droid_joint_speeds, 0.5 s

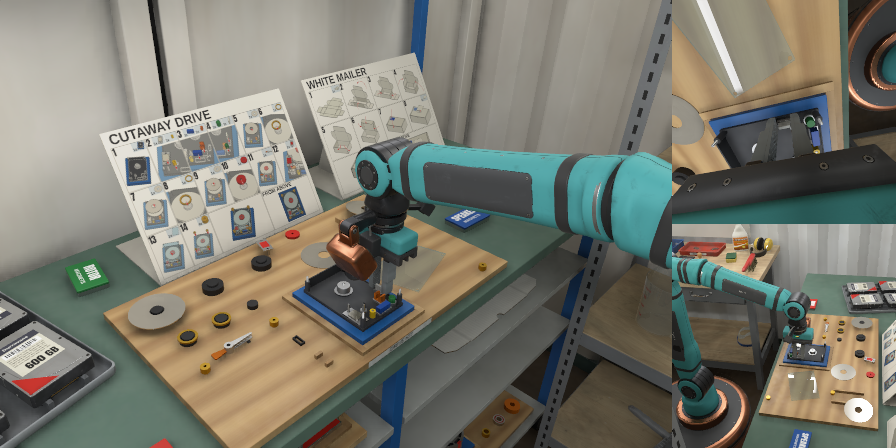R joints 16 -6 111 0 75 -95, 566 -148 55, 0 0 -100, -98 19 0, 19. Base. Camera 170 556 647, 50 -71 -51, -81 -58 1

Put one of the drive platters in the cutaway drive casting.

[0.02, 0.20, -0.32, 0.00, 0.12, 0.72, 0.46, 0.000, 0.000, 0.000]
